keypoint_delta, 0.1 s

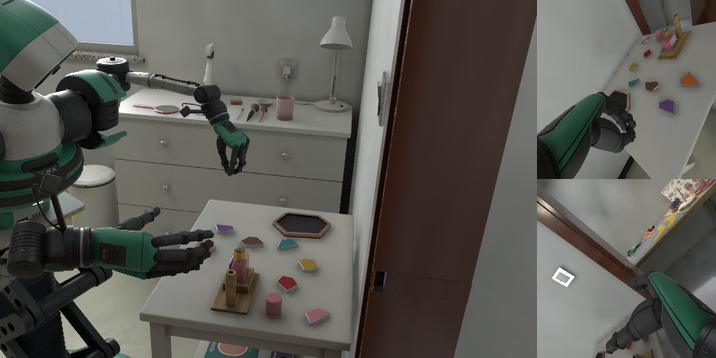R -128 407 719, 59 8 80, 80 5 -59, 96, tips 15 -12 123, 21 106 124, 4 106 125, -13 107 122, -28 104 102. L -86 567 1327, 0 100 0, -77 0 64, 3, tips 16 -37 124, 24 -53 125, 6 -56 125, -10 -41 59, -21 -40 53. Camera 708, 2 41 91, 100 -4 0

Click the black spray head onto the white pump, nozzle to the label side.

R501500500 L507496454503500501492501502t501488496i498507497m500507497r500499499l500499499
